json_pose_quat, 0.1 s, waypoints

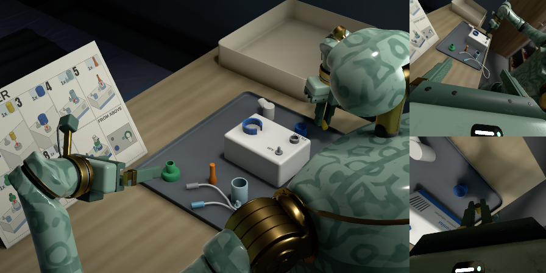R 561 -229 61, 8 7 -99, -21 -97 -9, 14. L 391 348 283, 35 -82 -46, -85 -48 21, 110. Base. Camera -493 667 1053, 70 -38 -61, -49 -87 -2
{"right": {"position": [0.561, -0.229, 0.061], "rotation": [0.041, -0.993, 0.109, -0.037], "gripper": 0.014}, "left": {"position": [0.391, 0.348, 0.283], "rotation": [0.336, 0.763, -0.384, 0.396], "gripper": 0.110}, "base": [0.000, 0.000, 0.000]}

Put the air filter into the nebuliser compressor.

{"right": {"position": [0.551, -0.223, 0.072], "rotation": [0.045, -0.991, 0.001, -0.129], "gripper": 0.000}, "left": {"position": [0.390, 0.348, 0.283]}, "base": [0.000, 0.000, -0.001]}
